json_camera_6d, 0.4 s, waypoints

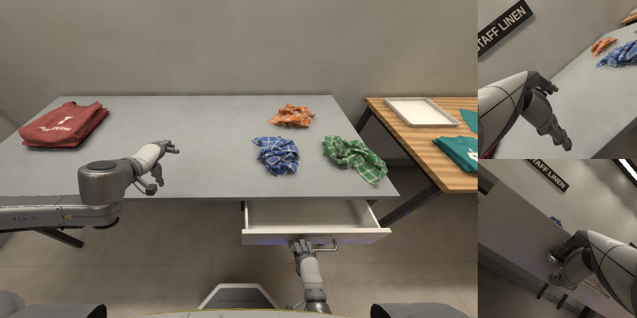R 226 357 706, 1 -8 100, 1 -100 -8, 25, tips 15 30 134, 25 72 136, 6 71 136, -12 71 131. L -236 25 602, 7 37 93, -19 92 -35, 104, tips 9 10 133, 25 -110 136, 6 -113 135, -12 -113 131. Base. Head 0 49. Camera 1447, 0 -66 -75
{"right": {"position": [0.226, 0.357, 0.706], "rotation": [-1.000, -0.007, 0.009, 0.006, -0.997, -0.075], "gripper": 0.025, "thumb": [0.015, 0.030, 0.134], "index": [0.025, 0.072, 0.136], "middle": [0.006, 0.071, 0.136], "ring": [-0.012, 0.071, 0.131]}, "left": {"position": [-0.236, 0.025, 0.602], "rotation": [0.980, 0.148, -0.134, -0.187, 0.918, -0.350], "gripper": 0.104, "thumb": [0.009, 0.010, 0.133], "index": [0.025, -0.110, 0.136], "middle": [0.006, -0.113, 0.135], "ring": [-0.012, -0.113, 0.131]}, "base": [0.000, 0.000, 0.000], "head": [-0.001, 0.849]}

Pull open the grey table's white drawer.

{"right": {"position": [0.269, 0.352, 0.700], "rotation": [-1.000, 0.010, -0.006, -0.009, -0.997, -0.080], "gripper": 0.024, "thumb": [0.015, 0.030, 0.134], "index": [0.025, 0.071, 0.135], "middle": [0.006, 0.071, 0.136], "ring": [-0.012, 0.071, 0.131]}, "left": {"position": [-0.235, 0.025, 0.602], "rotation": [0.980, 0.149, -0.134, -0.187, 0.917, -0.351], "gripper": 0.104, "thumb": [0.009, 0.011, 0.133], "index": [0.025, -0.113, 0.134], "middle": [0.007, -0.113, 0.135], "ring": [-0.012, -0.113, 0.131]}, "base": [0.000, 0.000, 0.000], "head": [0.000, 0.849]}
